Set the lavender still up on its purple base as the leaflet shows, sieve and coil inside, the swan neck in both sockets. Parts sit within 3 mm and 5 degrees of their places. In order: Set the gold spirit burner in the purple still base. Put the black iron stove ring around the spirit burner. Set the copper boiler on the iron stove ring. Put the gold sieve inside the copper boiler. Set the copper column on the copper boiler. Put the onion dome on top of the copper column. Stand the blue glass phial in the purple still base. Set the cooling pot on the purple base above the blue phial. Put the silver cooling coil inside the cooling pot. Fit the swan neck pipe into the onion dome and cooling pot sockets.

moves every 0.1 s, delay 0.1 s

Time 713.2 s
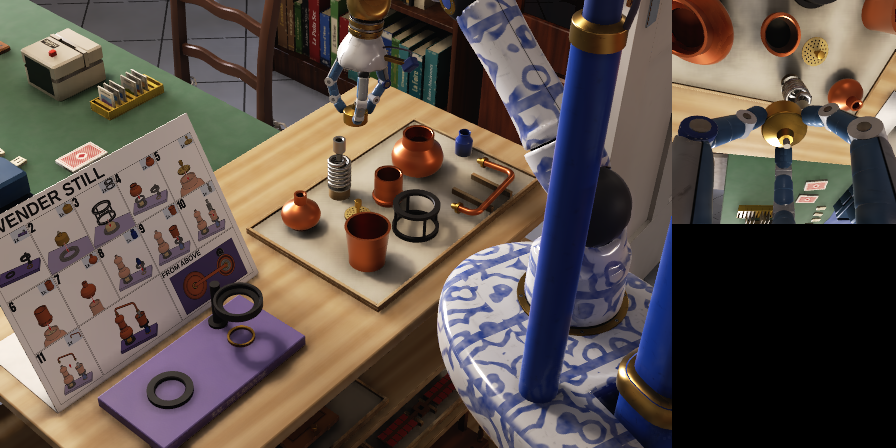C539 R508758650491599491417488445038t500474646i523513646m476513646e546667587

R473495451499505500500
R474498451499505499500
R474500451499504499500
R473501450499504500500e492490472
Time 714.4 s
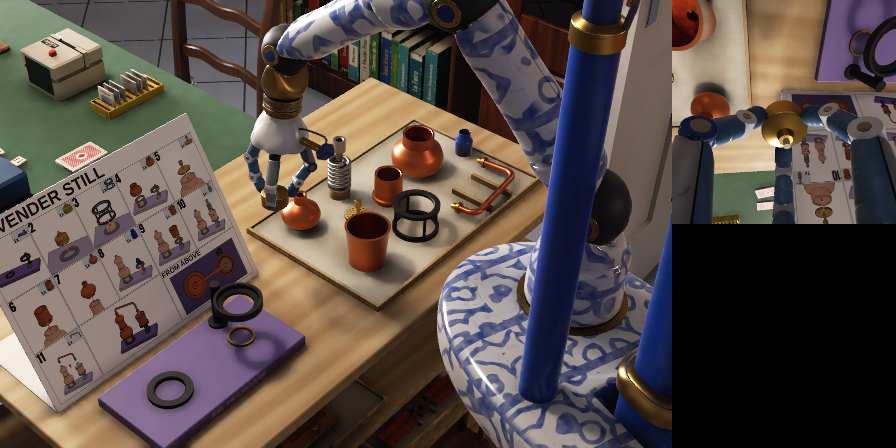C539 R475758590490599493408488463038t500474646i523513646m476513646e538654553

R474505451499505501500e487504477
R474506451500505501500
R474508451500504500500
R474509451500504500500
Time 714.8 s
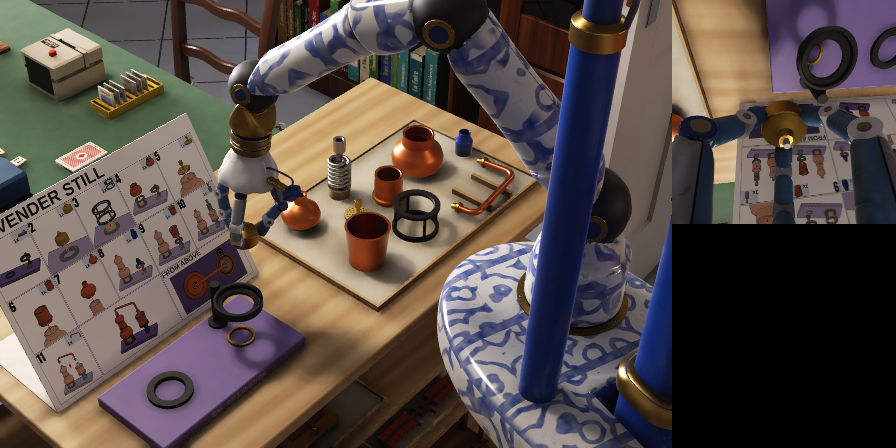C539 R464760569489599494406488469038t500474646i523513646m476513646e533655544

R474510451500505500500
R474511452500505501500
R475514453499504501500
R476518454499504501500
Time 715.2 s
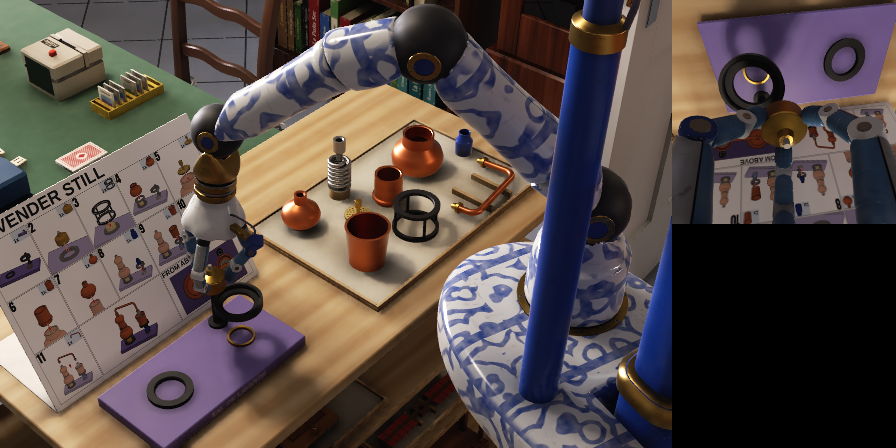C539 R451765546490599495403489477038t500474646i523513646m476513646e526661534

R476522455500504501500i484490493m519490491
R478527459500504501500
R481534466500503501500
R487535477500502501500e484527485
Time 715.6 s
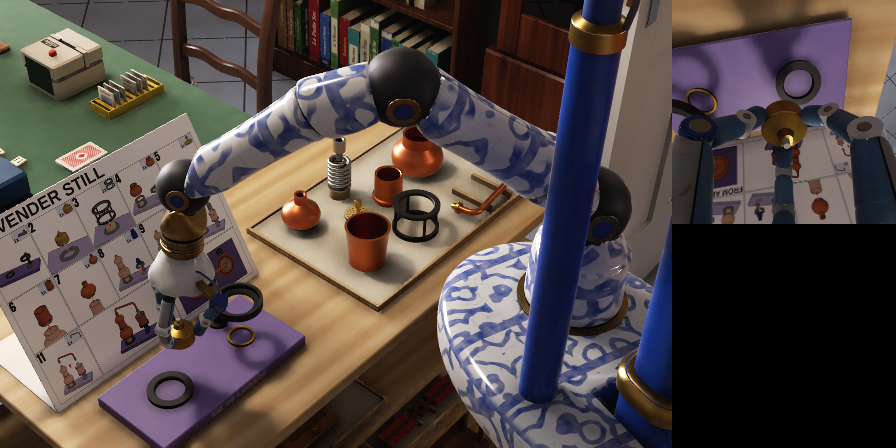C539 R441775526489599496402488483038t500474646i524513646m476513646e518671525

R494530489e489520491
R499520497e493512497
hold
R500501501
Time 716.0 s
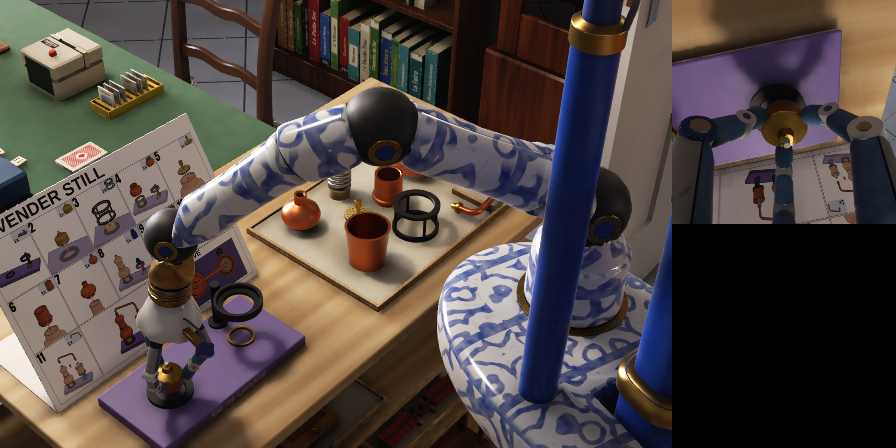C539 R438788520489599496402488484038t500474646i524513646m477513646e512680520

hold
hold
R500504503500500498500
R500509505501500497500
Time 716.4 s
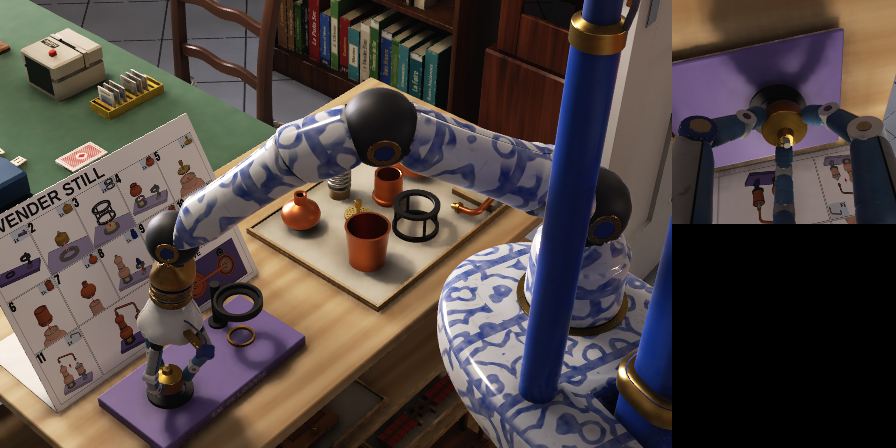C539 R437788520488599496402488484038t500474646i524513646m477513646e512680520

R500510504
R500507501
R500506500
R500506500i483491493m517489492
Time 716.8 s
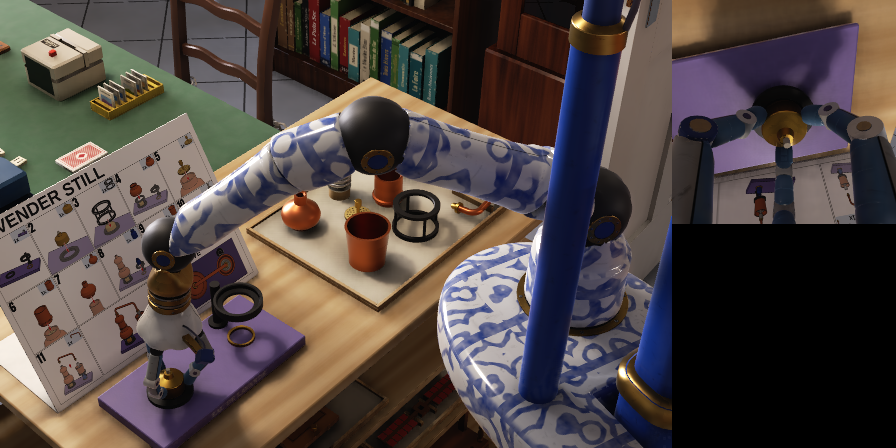C539 R437792521491600497402490484038t500474646i524513646m477513646e511683521

hold
hold
hold
R500500500t500510496i487493495m513492494
R500501500t500503499i496498499m505497499
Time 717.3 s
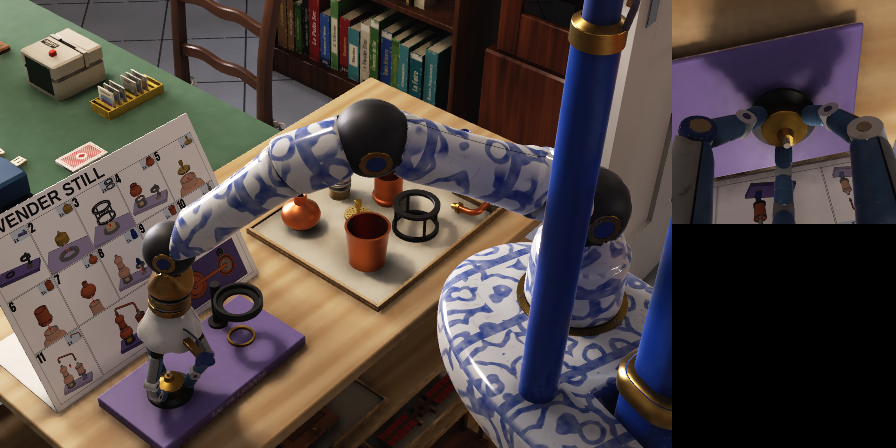C539 R437793522491600497402490484038t500474646i523513646m476513646e510684521

R500500500t500499500i501500500m499500500
R500500500501500499500t500499500i501501500m499501500
R500498499502500495500t500498500i501501500m499501500
R500495499503500491500t500498500i502501500m498501500
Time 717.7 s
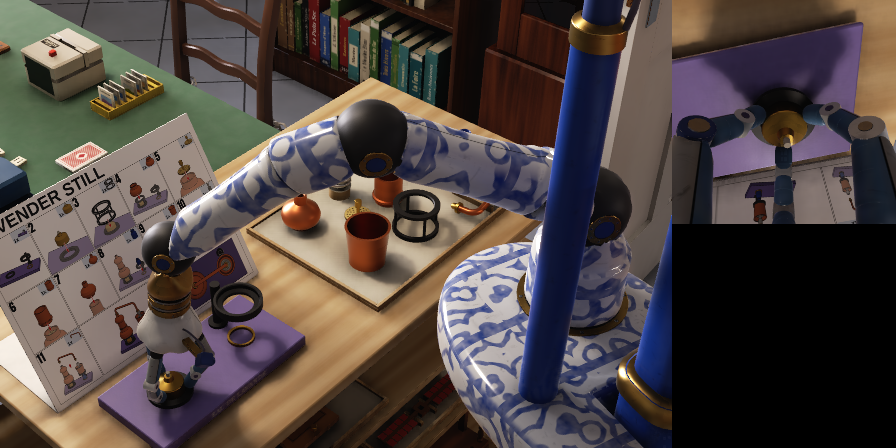C539 R437793521491600497402491484041t500472646i525514646m475514646e510685520

R500487500502500493500t500494500i505503500m495503500
R500477501t500488500i510505500m489506500
R504464504500501499500t500484500i513508500m486508500
R509457509500502500500t500482500i516509500m484509500
